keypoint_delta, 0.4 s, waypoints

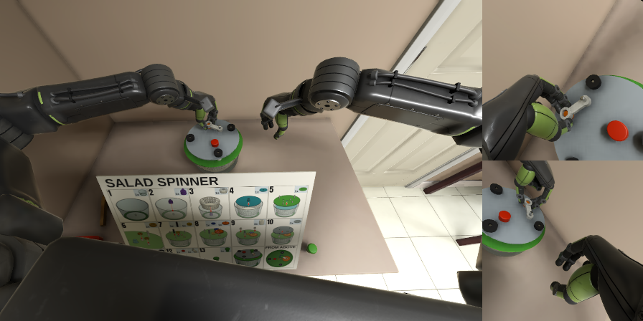R 89 366 349, 0 100 0, -44 0 90, 27, tips 15 26 124, 24 68 125, 6 68 125, -10 41 66, -22 39 60. L -109 419 430, 0 100 1, -47 0 -88, 14, tips 15 -31 124, 24 -61 125, 6 -60 124, -10 -40 61, -21 -40 55. Base. Head 9 56. Camera 561, 0 83 56, 100 0 0

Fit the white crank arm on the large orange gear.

R499499500503500496499501504t500500500i500501500m500501500r500500500l500500499 L500500500503500515497500485t501489497i499507498m500504498r500499497l500499497 B500500500 E502500
